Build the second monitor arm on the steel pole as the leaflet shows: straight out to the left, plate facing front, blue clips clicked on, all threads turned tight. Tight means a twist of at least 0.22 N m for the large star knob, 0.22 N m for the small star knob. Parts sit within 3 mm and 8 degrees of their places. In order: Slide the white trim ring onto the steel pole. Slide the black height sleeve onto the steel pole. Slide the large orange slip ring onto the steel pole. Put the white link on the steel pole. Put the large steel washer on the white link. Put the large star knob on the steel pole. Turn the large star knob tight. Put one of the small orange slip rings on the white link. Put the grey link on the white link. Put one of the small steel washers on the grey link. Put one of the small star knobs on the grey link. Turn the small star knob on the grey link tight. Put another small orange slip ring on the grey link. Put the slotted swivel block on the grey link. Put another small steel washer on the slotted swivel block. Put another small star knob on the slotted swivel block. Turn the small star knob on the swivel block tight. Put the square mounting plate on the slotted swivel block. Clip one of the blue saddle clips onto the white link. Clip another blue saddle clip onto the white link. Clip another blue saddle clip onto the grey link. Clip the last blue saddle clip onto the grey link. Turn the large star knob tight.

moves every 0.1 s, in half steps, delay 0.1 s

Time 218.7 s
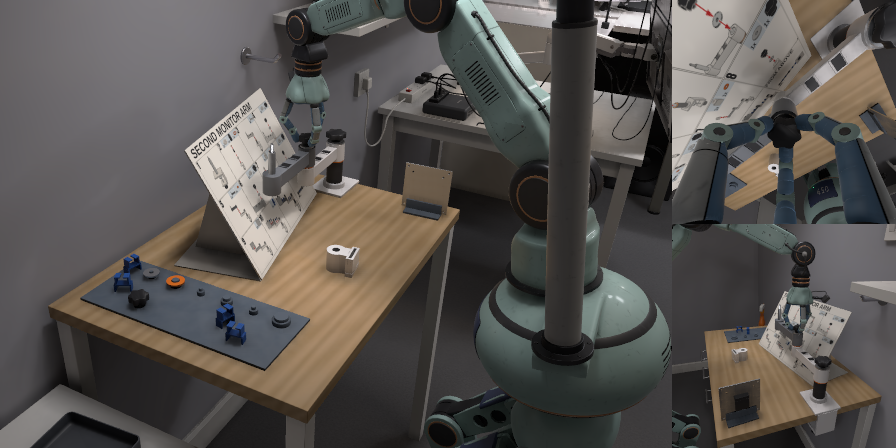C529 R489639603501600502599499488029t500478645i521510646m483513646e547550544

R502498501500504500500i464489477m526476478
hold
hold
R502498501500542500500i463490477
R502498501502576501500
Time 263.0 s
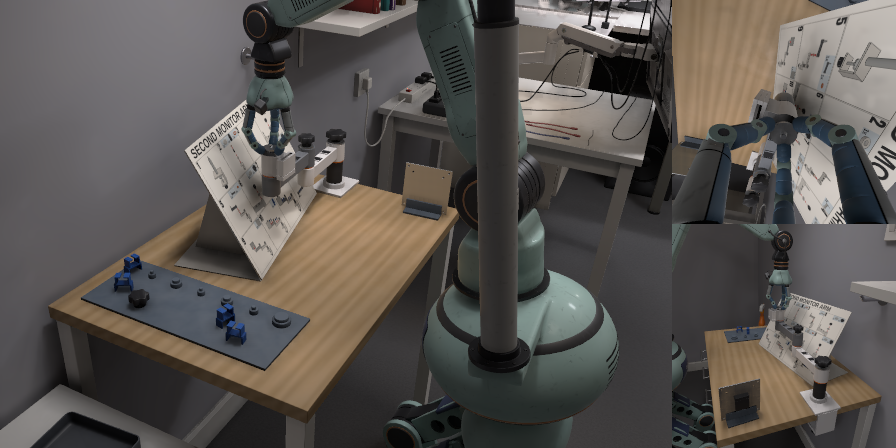C529 R472629564501600502419499559025t500480646i517510646m481511646e537533518

Rt500497500i503501500m498502500
Rt500496500i504502500m497503500
Rt500493500i507504500m494503500
Rt500493500i505503500m496502500
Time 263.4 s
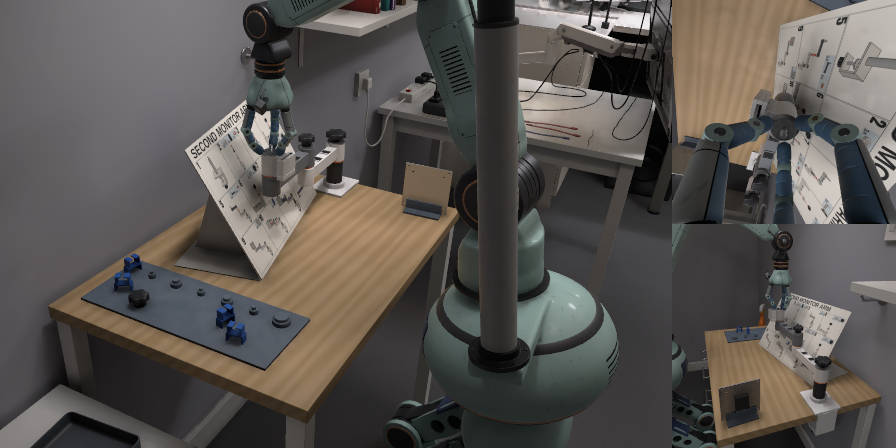C529 R472629564501600502419499559032t500476646i521511647m478513646e537533518

Rm498501500
hold
Rt500501500
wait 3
R501482498
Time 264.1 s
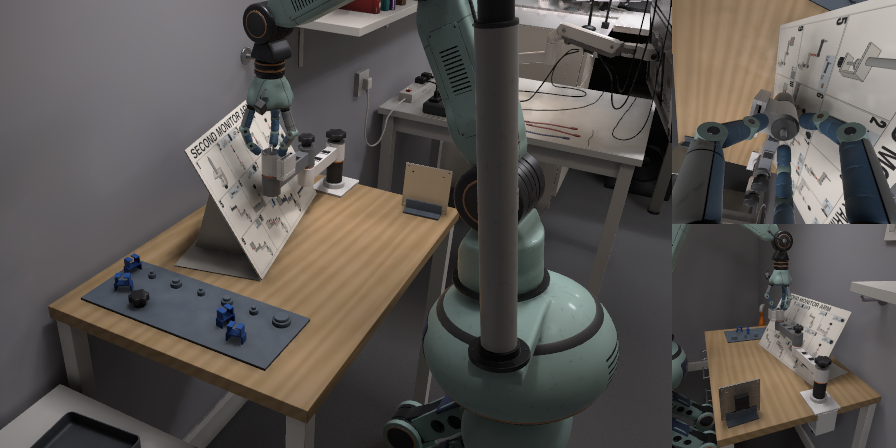C529 R472629564501600502419499559041t500472646i525514647m475514647e537533518

R498464493500496500500t500498501i501501500m499501500
R489458474500486500500
R481466453500476500500t500499500
R471472435498470499500
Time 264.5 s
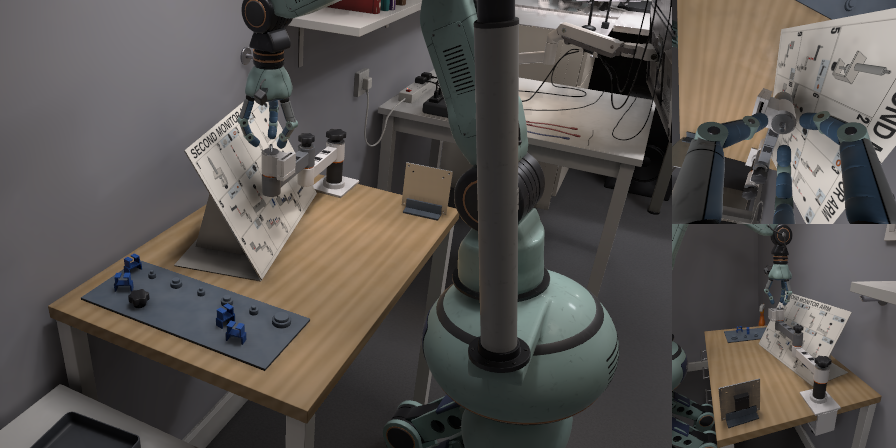C529 R471623562501600502416499555043t500470647i525514647m475515647e538531516

R466478425499466498500
R463490420498462499500
R463504420498462499500
R464520425498464499500
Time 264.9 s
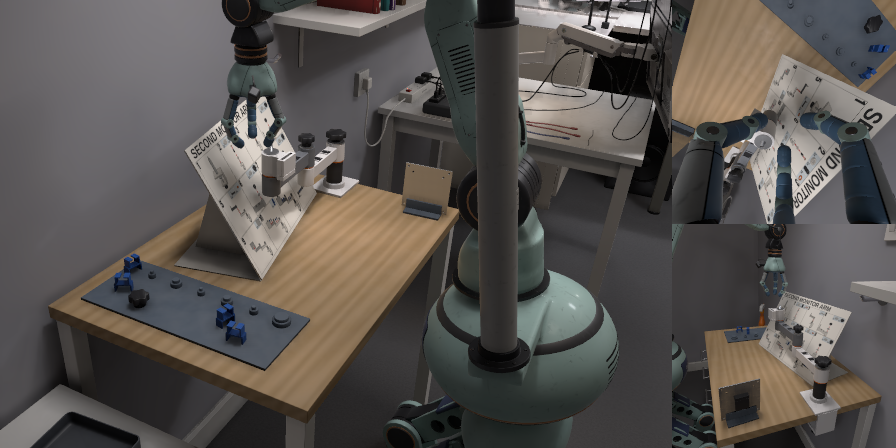C529 R464619546501600502405500532043t500470646i526515647m474515647e539530511

R463536428498464499500
R464546433498462499500
R463550437498462501500
R459554442498464501500
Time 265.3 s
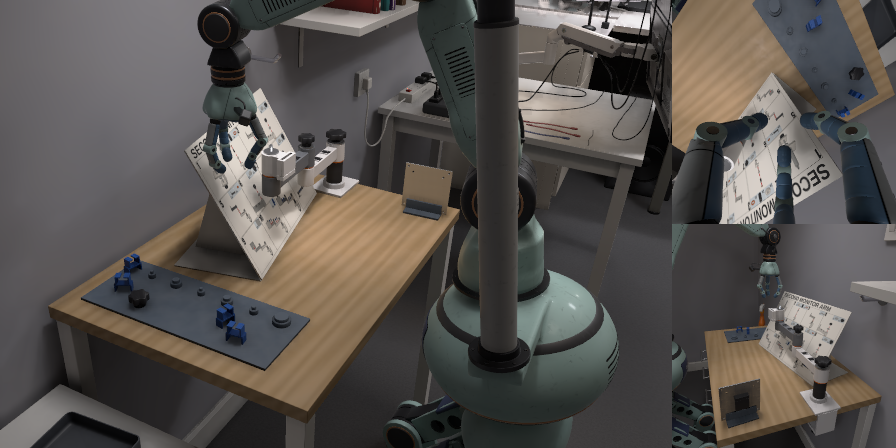C529 R456625530501600502400501505043t500470646i526515647m474515647e533532509

R455554449498464501500
R447556455498464501500
R445558461499464502500
R446560465500464500500
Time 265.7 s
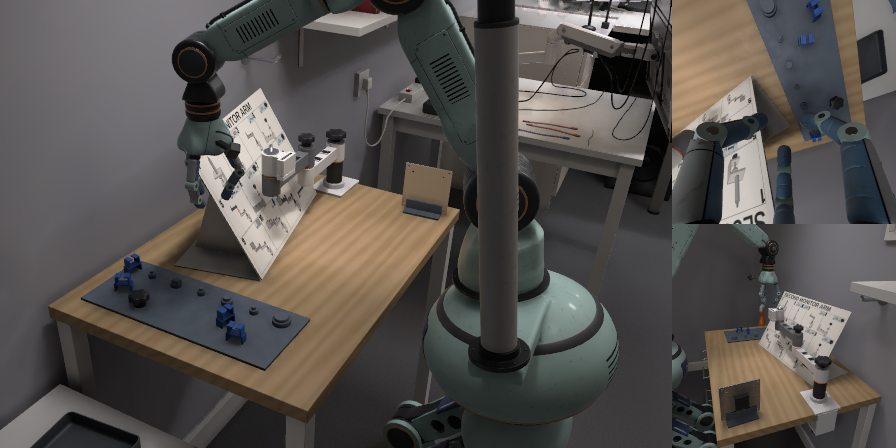C529 R446637518501600501403501477043t500470646i526515647m474515647e523538508

R445562467499462502500
R443562468498462501500
R444562471498464501500
R444562471499464502500
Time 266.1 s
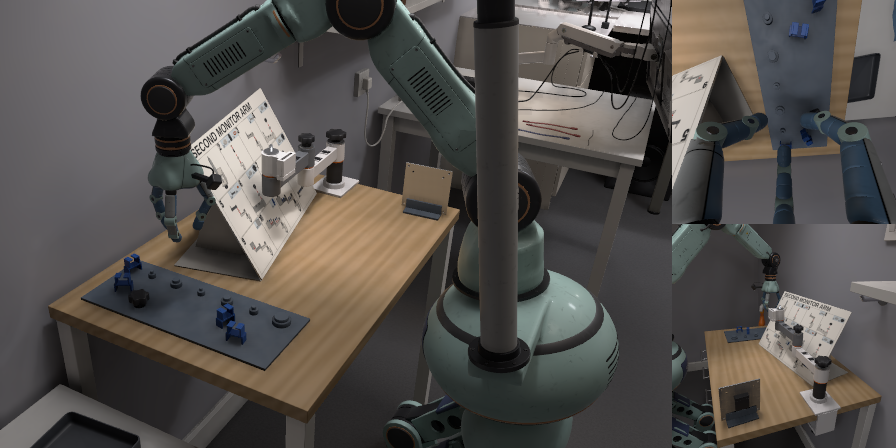C529 R434651511501600501413501450043t500470646i526515647m474515647e509548506

R444562471499464502500
R447560474499464502500
R451560477499466502500
R463550483499474502500
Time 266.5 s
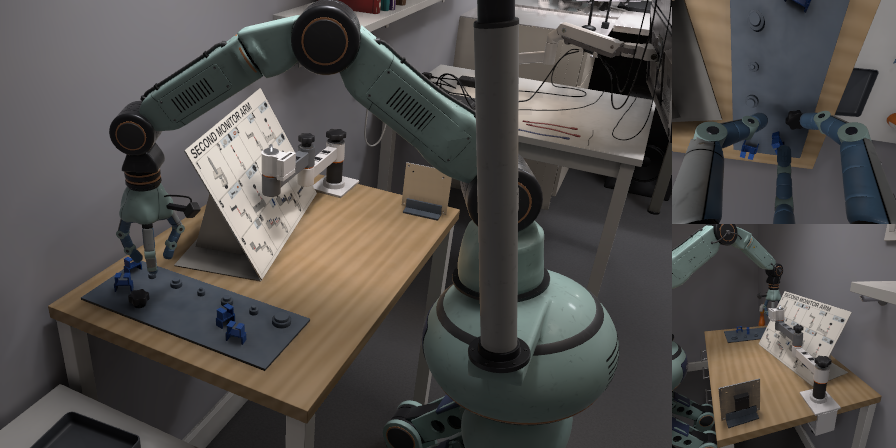C529 R420666504501600500432501426043t500470646i526515647m474515647e495564503

R478538489499484502500
R491528495
R498520499
R500510500
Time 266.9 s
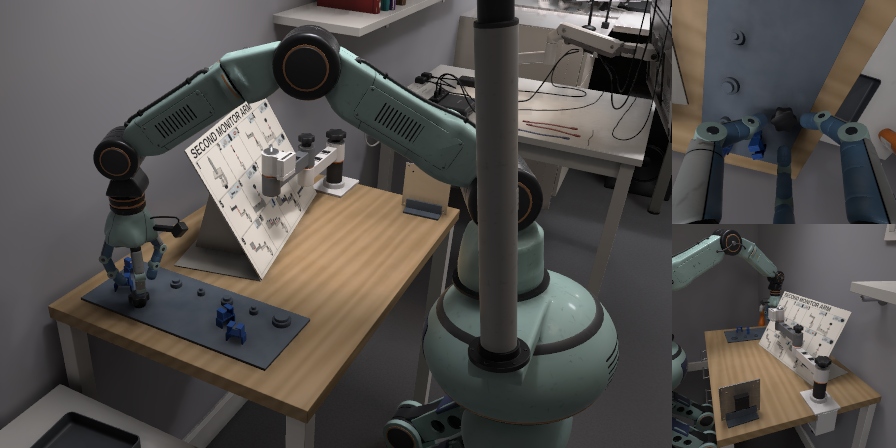C529 R416674502500600500440500420043t500470646i526515647m474515647e491570502

hold
hold
hold
hold
R498512501
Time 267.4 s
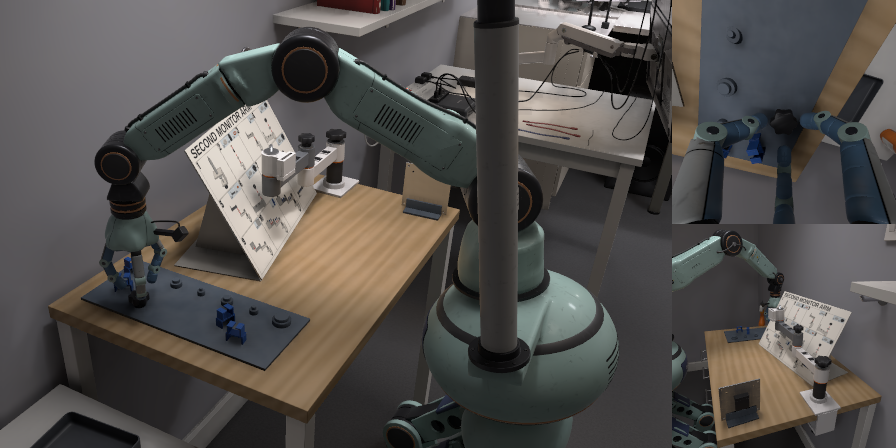C529 R416674502500600500440500420043t500470646i526515647m474515647e491570502

R498522501500504500500
R498524499
R500522500
R500518500
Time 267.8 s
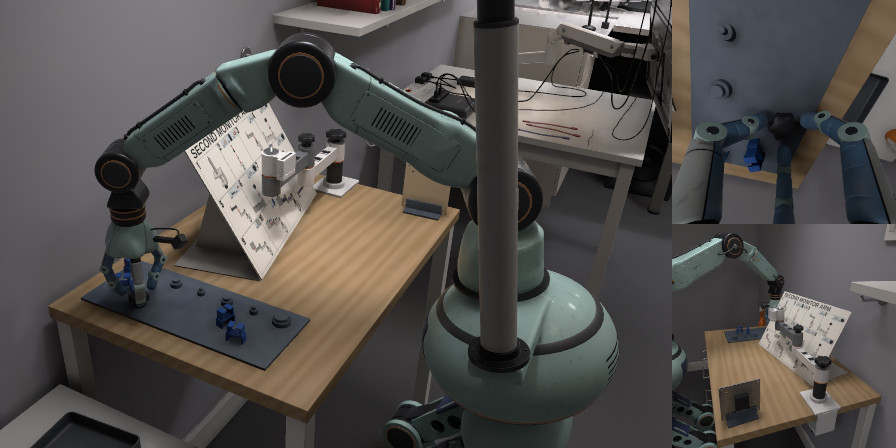C529 R415679502500600500439500421043t500470646i526515647m474515647e490572502

R500514500
hold
hold
Rt500505500i496498500m504497500
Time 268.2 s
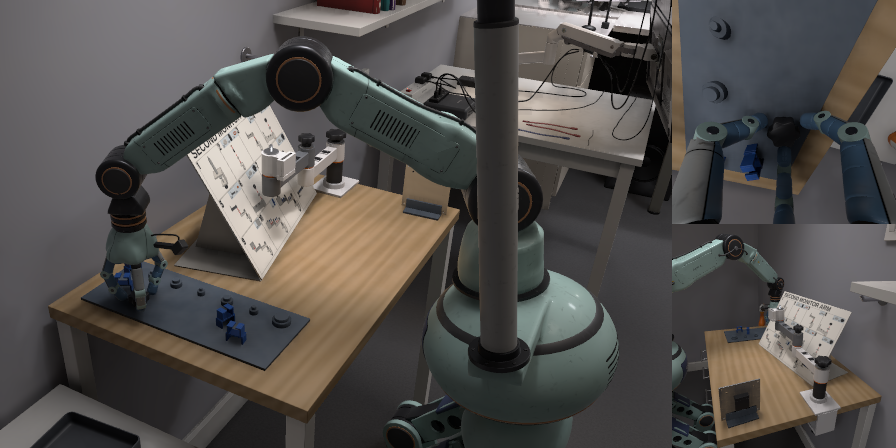C529 R415681502500600500439500421043t500470646i526515647m474515647e489574502

hold
Rt500505500i496497500m504497500
Rt500505500i496497500m504498500
Rt500501500i495497500m504498500
Rt500505498i493496497m507496497
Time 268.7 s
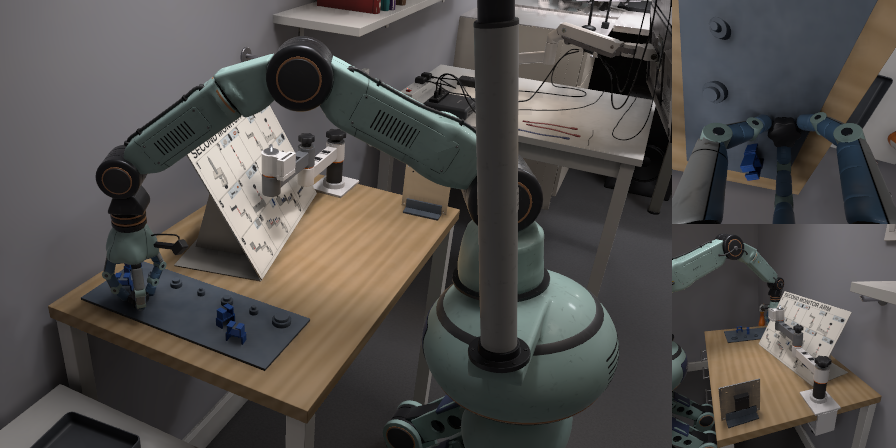C529 R415681502500600500439500421034t500476647i522512647m478512647e489573502

Rt500516493i480489489m520489489
Rt500525486i470483479m530483479
Rt500527485i468482477m532482477
Rm532482478
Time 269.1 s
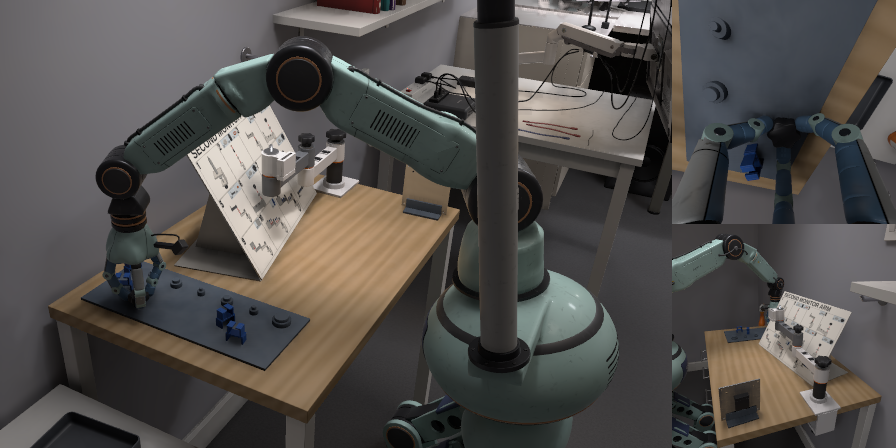C529 R415681502500600500439500421029t500477646i519512646m480511646e489573502

Ri470481479
hold
Rt500525487m532483478
R500496500
R500480500500498500500
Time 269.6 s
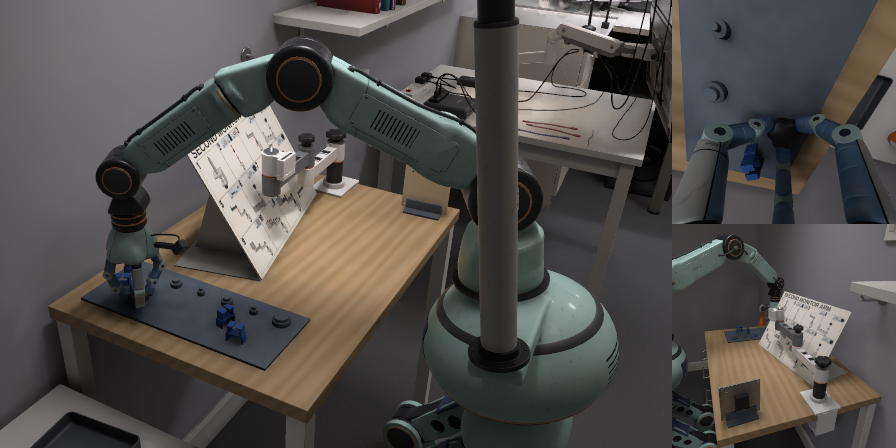C529 R415681502500600500439500421029t500478645i519512646m480511646e489573502

R502456501500494500500
R505428504500482500500
R512410508500470500500
R523402513500466500500
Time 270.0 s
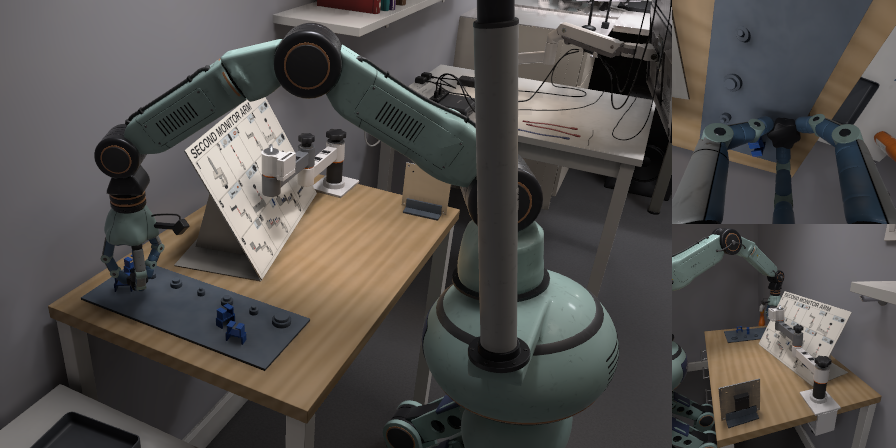C529 R416669502500600500447500415029t500478646i519512646m480511646e492568503

R532400518500464500500i471480479
R541404523501464498500
R550408529501462498500
R557416534501462498500
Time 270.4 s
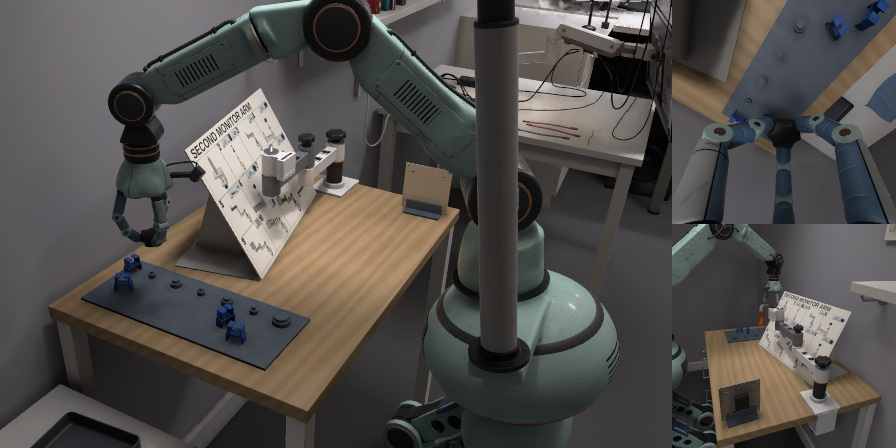C529 R424648507499600500472500404029t500478646i519512646m480511646e503554504

R561422539501464498500
R566426545501464498500
R569432550499464498500
R566438559499464498500i471480479m532484479
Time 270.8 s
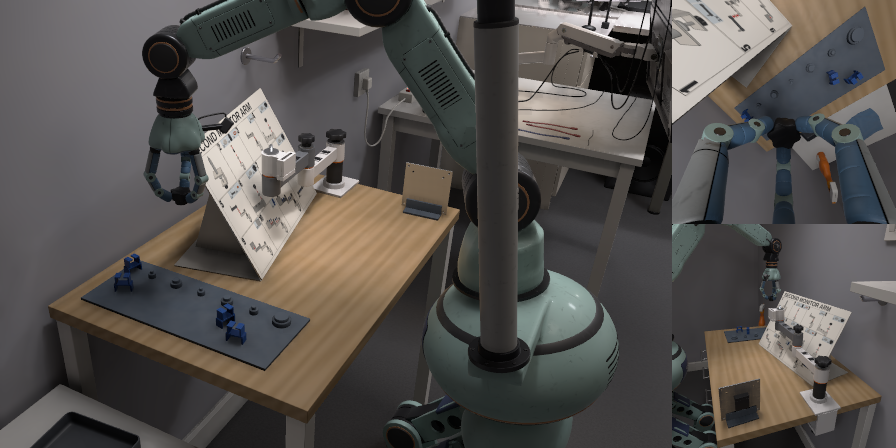C529 R438631516499600500499500400029t500478646i519512646m480511646e517541507

R561444568501464498500
R552448578501464498500
R546448585501462498500
R542450583502464499500
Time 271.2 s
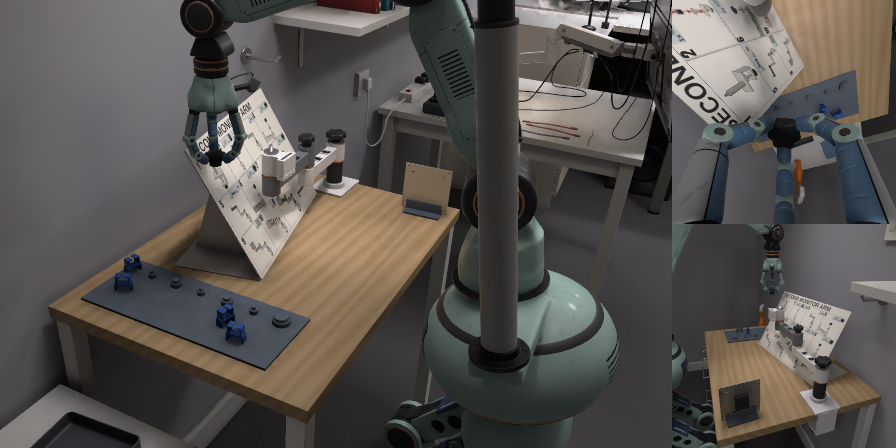C529 R452617534500600500531500405029t500478646i520511646m480512646e532533511

R544452582502464499500
R553470583501464498500
R558494586500464500500
R557518582502464501500
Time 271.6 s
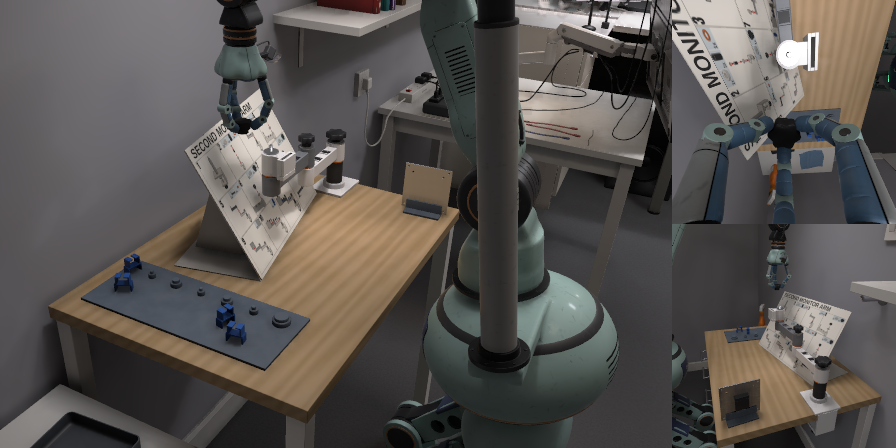C529 R461611550500600500552500415029t500478646i520511646m480512646e537531513

R552532570502468499500
R538538549502476499500
R523536528502484499500
R509528511
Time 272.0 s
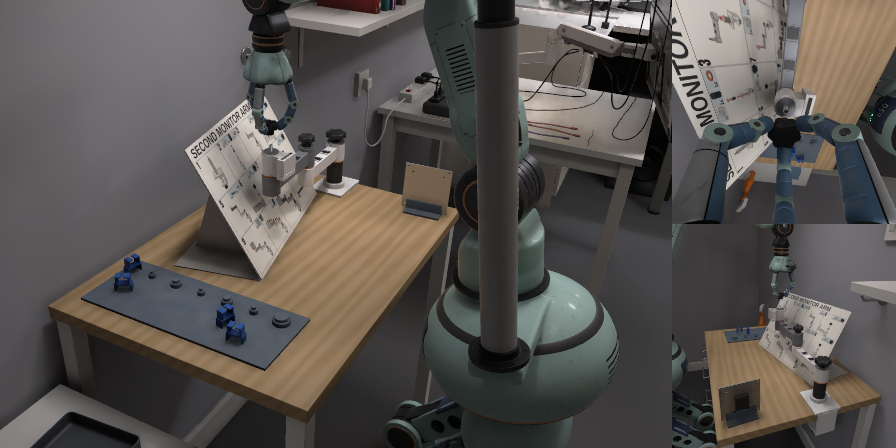C529 R471618563500600501569501428029t500478646i520511646m480512646e539531516

R503520503500498500500
R500510500
hold
hold
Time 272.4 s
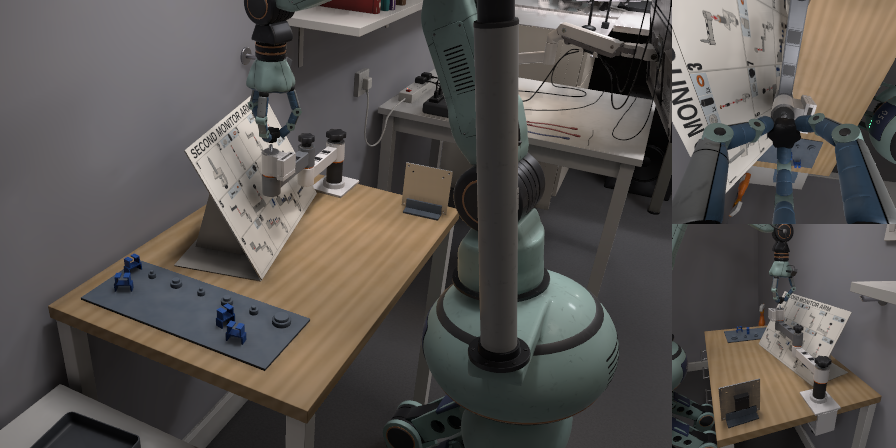C529 R472621564500600501571501429029t500478646i520511646m480512646e539531516

hold
Rm532482478
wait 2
R500506500
R499512502500498500500
R499516502
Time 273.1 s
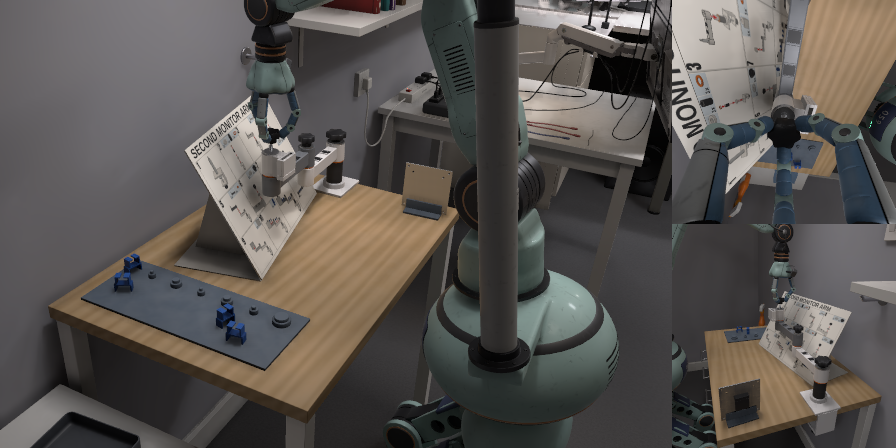C529 R472622564500600501571501429029t500478646i520511646m480511646e539531517

R500516500
R500514500
R500512500
R500508500
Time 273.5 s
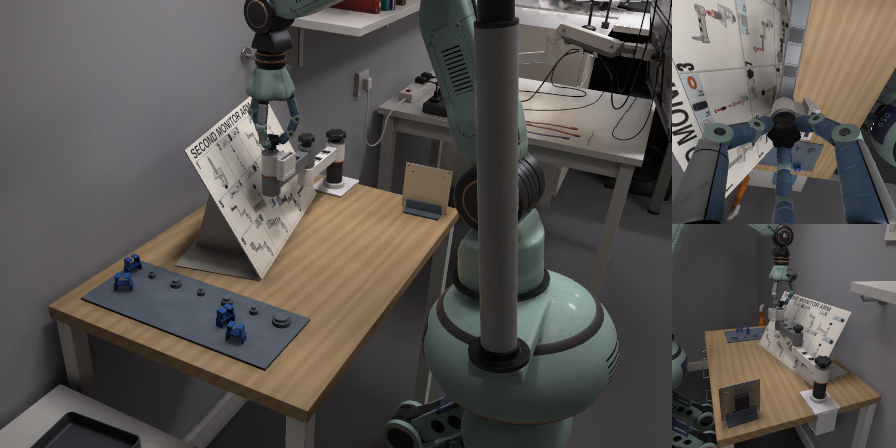C529 R472626564500600501571501430029t500478646i520511646m480511646e538532517

hold
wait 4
R500502500500544500500
R500502500500588500500
R500502500500604500500
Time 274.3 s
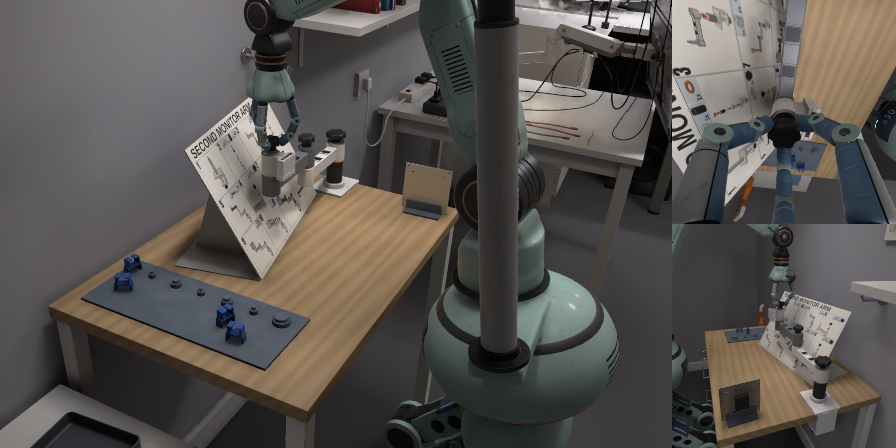C529 R472626564500600501562501421029t500478646i520511646m480512646e538532517

R500502500500608500500
R500502500500604500500
R500502500500604500500
R500502500500606500500
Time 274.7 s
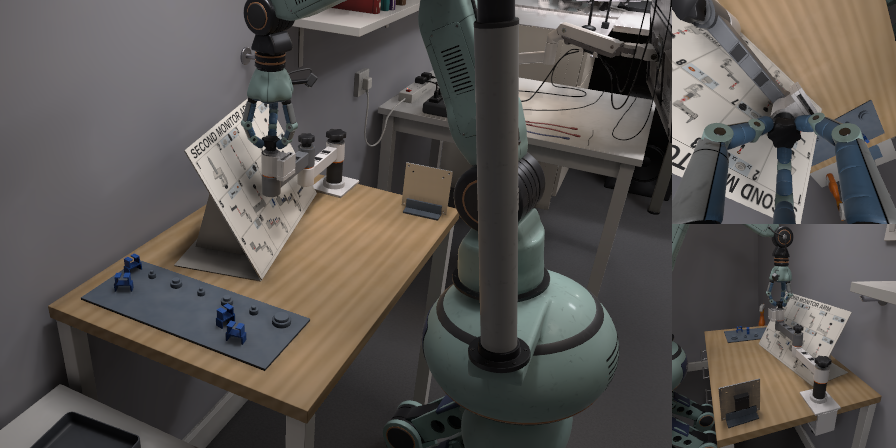C529 R472626564500600501488501401029t500478646i520511646m481512646e537532517

R500502500500606500500
R500502500500604500500
R500502500500604500500i469482479m530481478
R500502500500604500500
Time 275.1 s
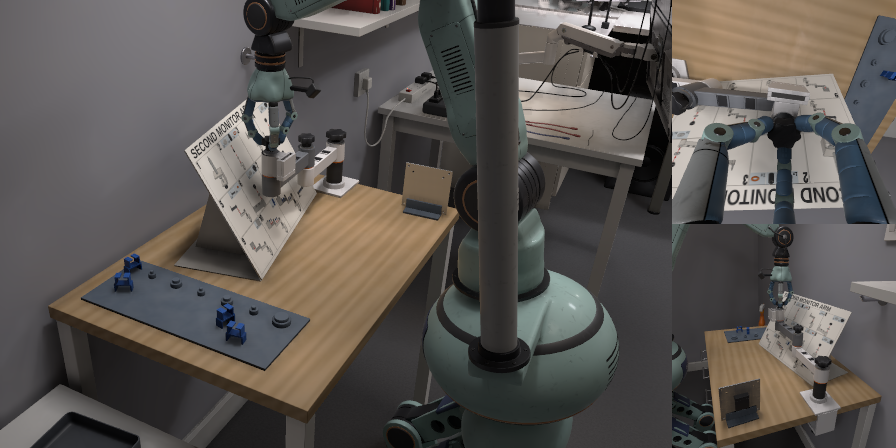C529 R472626564501600501420501440029t500478646i520511646m481512646e537532517

R500502500502606501500
R500500500501606502500
R499500502499604502500
R499502502499604502500
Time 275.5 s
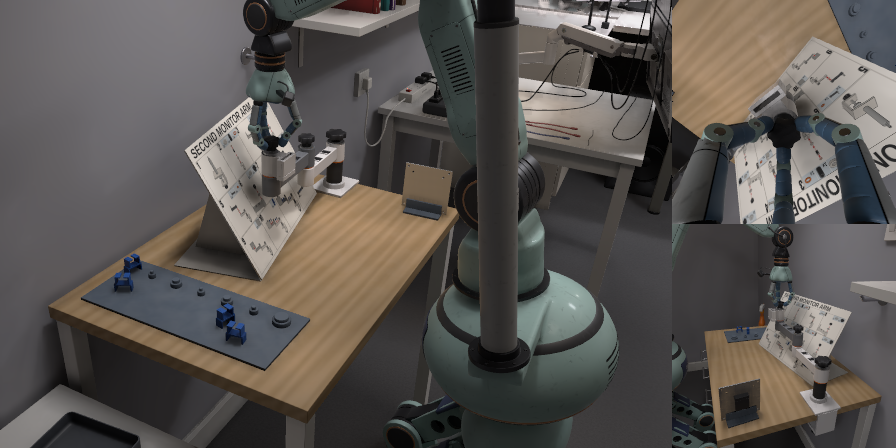C529 R472626564500600501401500515029t500478646i519511646m480511646e538532517

R500502500500606500500
R500500500500606500500
R500500500500604500500
R500502500501606502500
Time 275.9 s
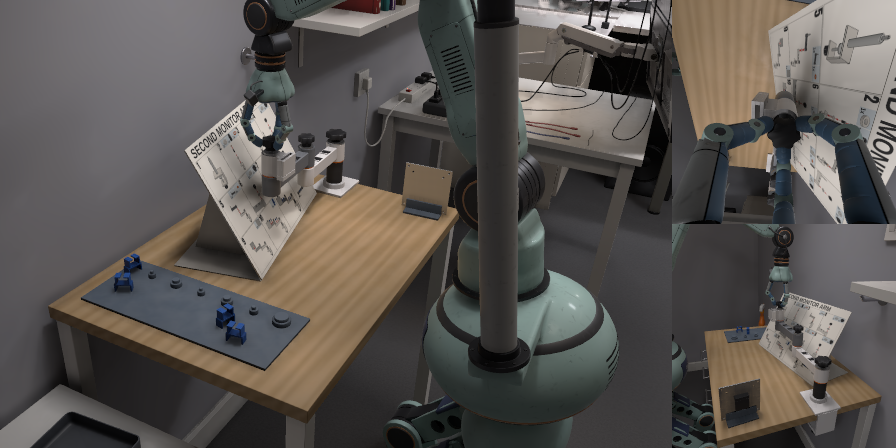C529 R472626564501600501441500581029t500478646i519511646m480511645e537532517

R500502500501604502500
R500500500500606500500
R500500500500606500500
R500500500502606501500
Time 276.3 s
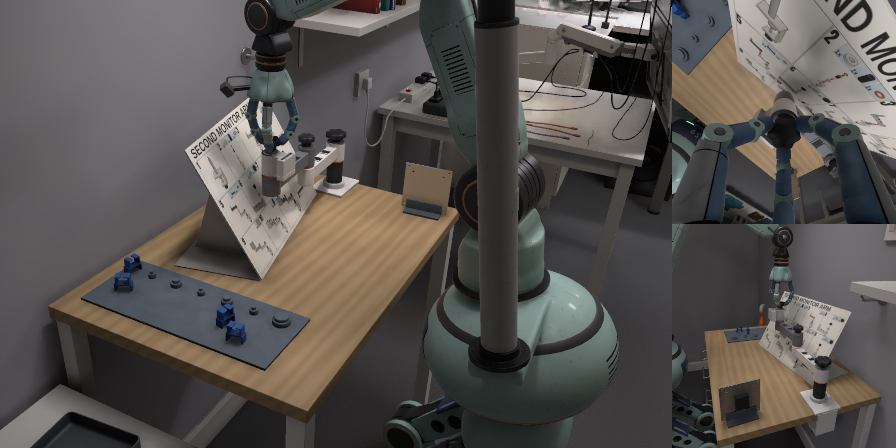C529 R472626564500600501516499599029t500478646i519511646m480511645e537532517

R500500500502606501500
R500502500499604502500
R500502500499606502500
R500500500500604500500
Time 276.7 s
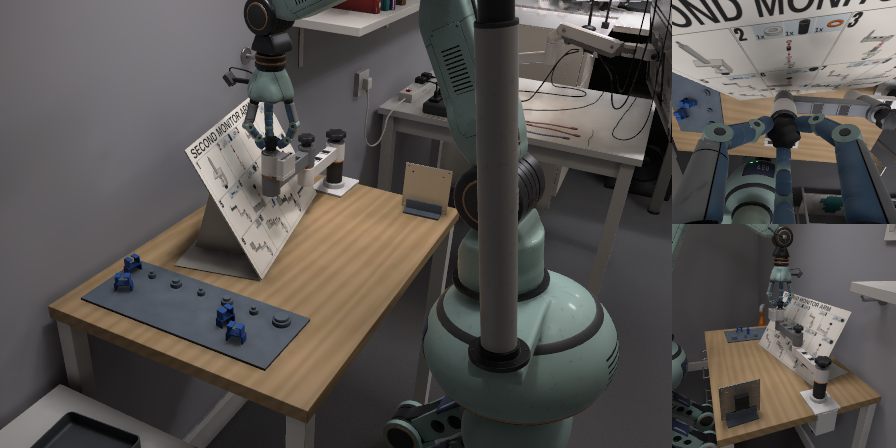C529 R472626564500600501582500557029t500478646i519512646m480511645e538532517

R500500500500606500500t500525486i471480479m531483478
R500500500502604501500
R500500500500598500500t500520491i477485486m525486486
R500500500500560500500t500507497i491495496m509495496
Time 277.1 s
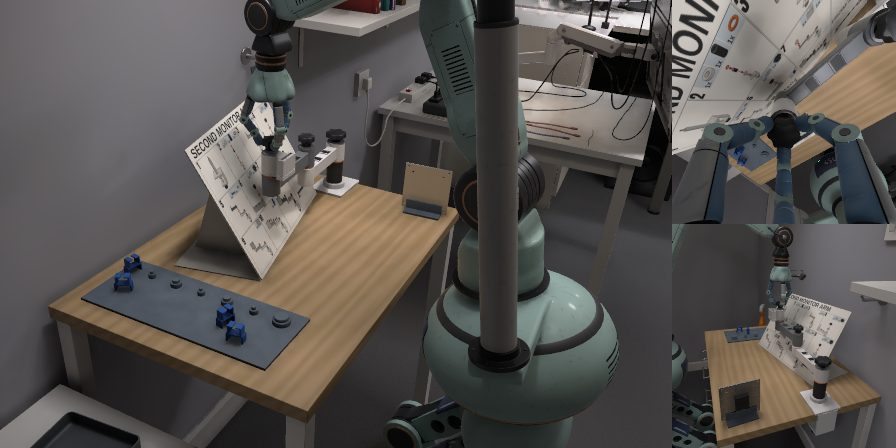C529 R472626564500600501598500481029t500478646i520511646m481511645e538532517

R500500500500524500500t500499500i500501500m499500500
Rt500497500i502502500m497501500
Rt500497500i502502500m497501500
hold
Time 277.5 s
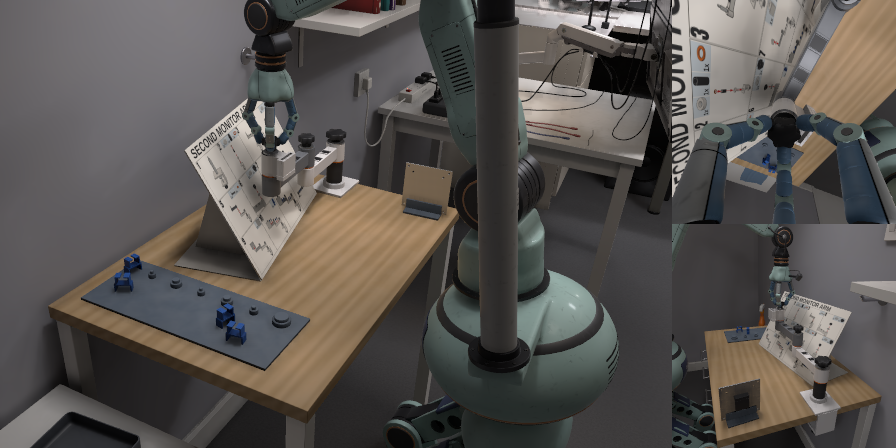C529 R472626564500600501589501455034t500475646i522512646m478513646e538532517

hold
Rt500499500i502501500m498501500
R500500500500492500500t500498500
R500500500500456500500
R500500500500416500500
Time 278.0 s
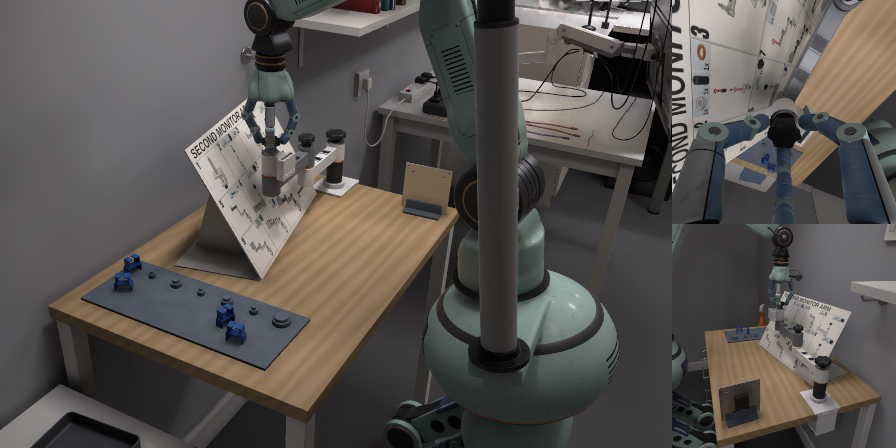C529 R472626564500600501590500457039t500472646i524514646m476514646e538532517

R500500500501398498500t500499501m499501501
R499500502501396498500i501500501
R499500502498396499500
R502500501498396499500
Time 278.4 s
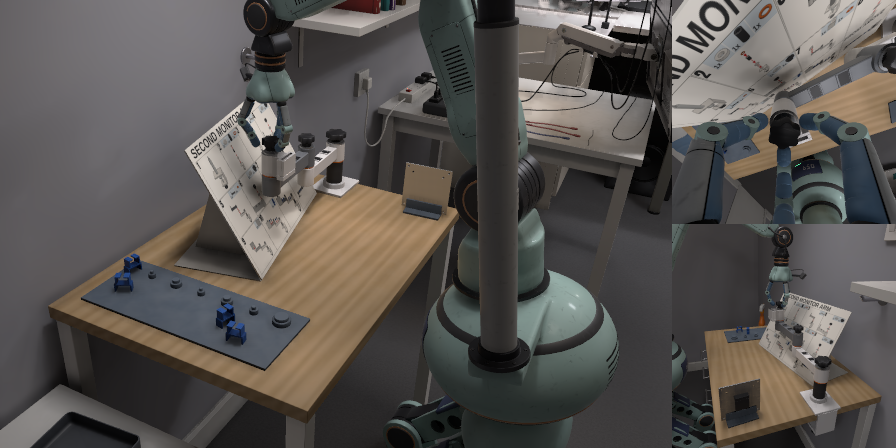C529 R471626564500600502597499526042t500471647i525514646m474515647e537532517

R502500501500394500500
R500500500500394500500
R500500500500396500500
R500500500498396499500
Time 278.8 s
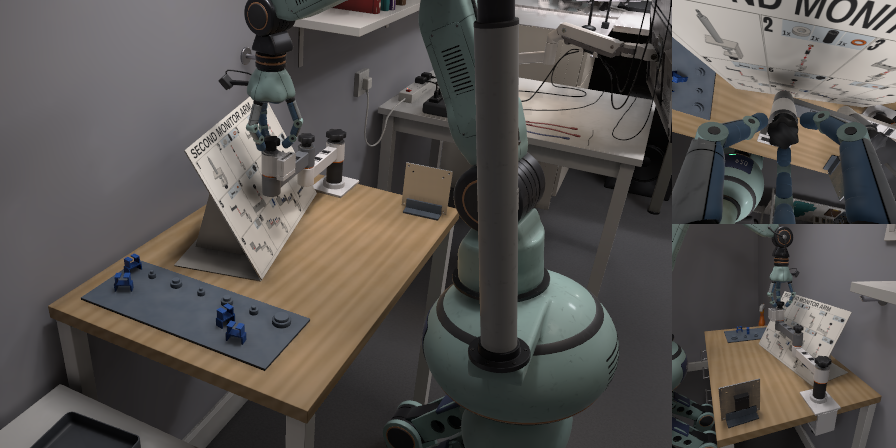C529 R472626564500600501549499587043t500471647i526515647m474515647e538532517

R500500500499396498500
R500502500501396498500
R498500499500396500500
R500500500498396499500
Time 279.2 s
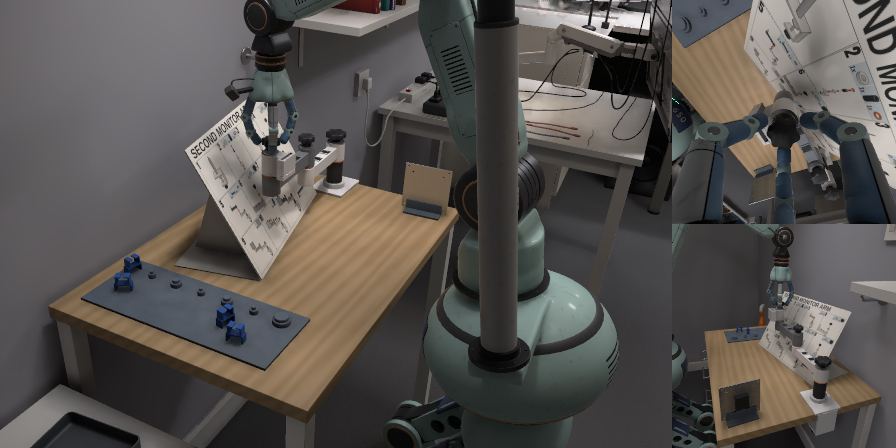C529 R472626564500600501473499596043t500471647i526514647m474515647e537532517

R500500500498394499500
R500500500500396500500
R500500500500394500500
R500500500501394498500
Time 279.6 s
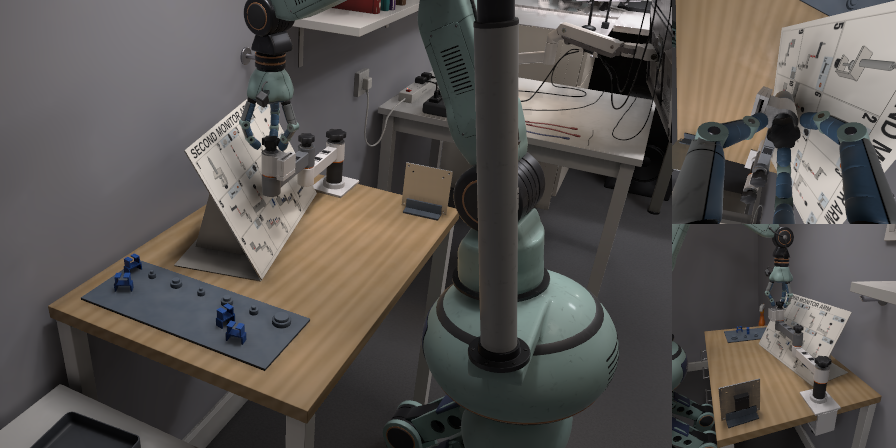C529 R472626564500600501412500548043t500471647i526514647m474515647e537532517

R500500500501394498500
R500500500500396500500
R500500500498396499500
R500500500499396498500
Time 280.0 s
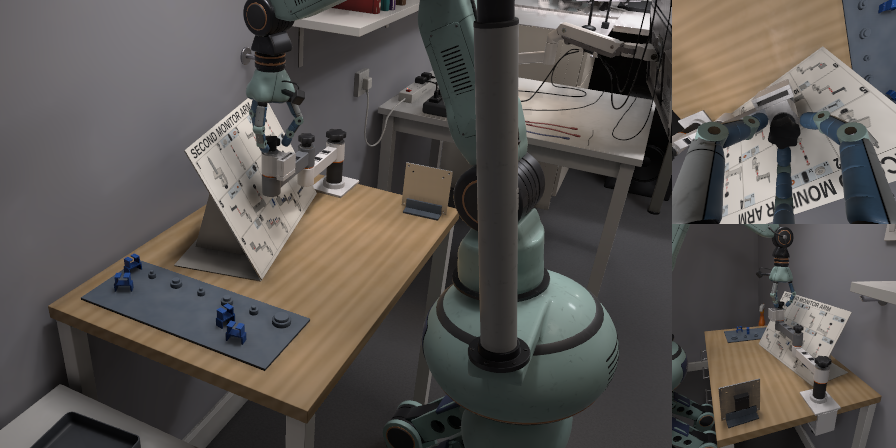C529 R472626564500600501404501471043t500471647i526514647m474515647e537532517

R500500500501396498500
R500500500500396500500
R500500500500396500500
R500500500500396500500
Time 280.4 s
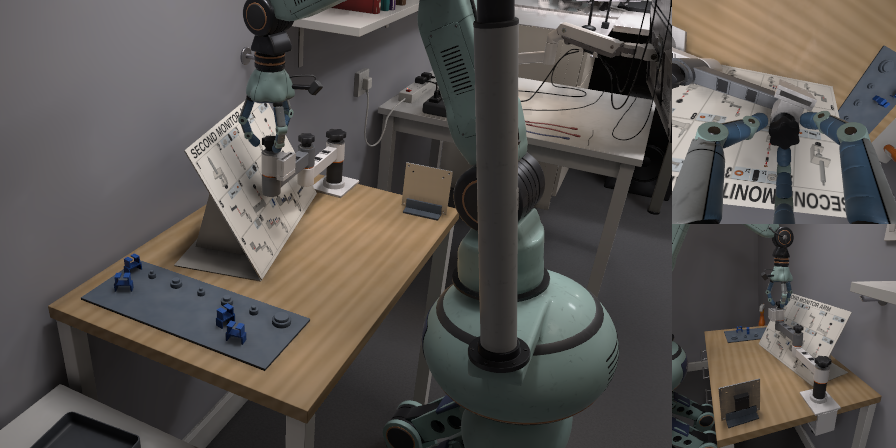C529 R472626564501600501454501411043t500471647i526514647m474515647e537532517

R500500500500396500500
R500500500500394500500
R500500500501394498500
R500500500501402498500
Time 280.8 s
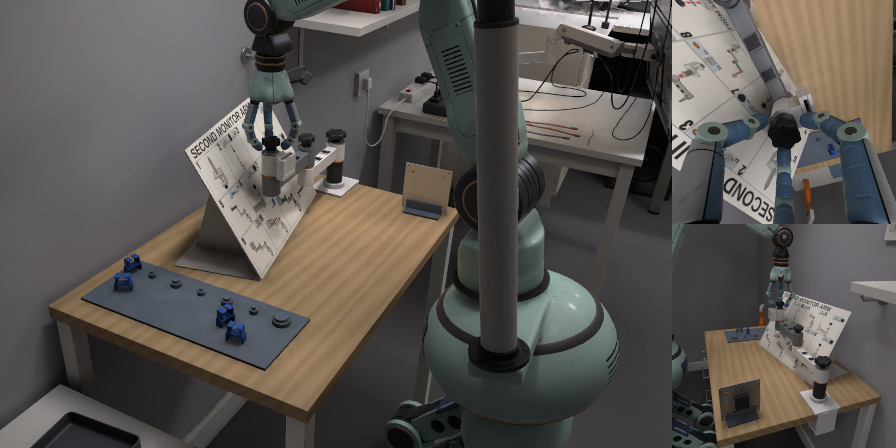C529 R472626564500600501531501405043t500471647i526514647m474515647e538532517

R500500500498440499500
R500500500500480500500
hold
R500500500500500500500t500506500i495497500m505497500
